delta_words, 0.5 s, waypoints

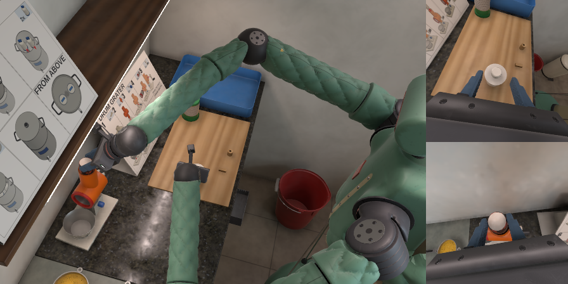R -281 1107 832, -70 70 11, 16 0 99, 41. L 72 1274 958, 17 71 68, 97 0 -24, 60. Camera 1389, 8 76 65, 99 -10 0

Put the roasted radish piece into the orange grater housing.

R right 1 down 12 away 1 close 2 L right 0
